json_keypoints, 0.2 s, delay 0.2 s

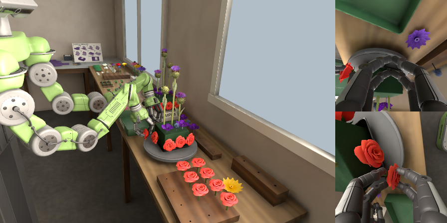R 558 134 953, 35 3 -94, -93 10 -34, 20, tips 19 -18 146, 18 18 146, -18 17 146, -18 -14 146. L 646 253 960, 25 -40 -88, 86 51 1, 0, tips 19 8 146, 18 -5 146, -18 -6 146, -18 7 146. Base. Camera 392 -894 1530, 24 88 -40, 97 -25 4
{"right": {"points": [516.9, 130.4, 1065.8, 577.3, 132.0, 960.2, 539.7, 136.1, 946.4], "thumb": [18.6, -18.4, 145.5], "index": [18.4, 17.9, 145.5], "middle": [-18.4, 17.3, 145.6], "ring": [-18.4, -14.4, 145.6]}, "left": {"points": [616.5, 300.6, 1065.7, 655.0, 258.0, 959.8, 637.8, 247.8, 959.5], "thumb": [18.7, 8.0, 145.8], "index": [18.4, -5.2, 145.9], "middle": [-18.4, -6.4, 146.0], "ring": [-18.4, 6.5, 146.0]}, "base": [0.0, 0.0, 0.000]}

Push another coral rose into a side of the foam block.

{"right": {"points": [471.0, 114.8, 1052.0, 577.3, 121.1, 987.7, 530.1, 135.2, 944.5], "thumb": [18.6, -29.8, 146.5], "index": [18.4, 31.5, 146.7], "middle": [-18.4, 33.2, 147.0], "ring": [-18.4, -29.3, 146.7]}, "left": {"points": [616.2, 300.2, 1066.0, 654.7, 257.8, 960.1, 637.5, 247.6, 959.9], "thumb": [18.7, 5.4, 145.5], "index": [18.4, -1.7, 144.2], "middle": [-18.4, -2.6, 144.5], "ring": [-18.4, 2.7, 144.5]}, "base": [0.0, 0.1, 0.000]}
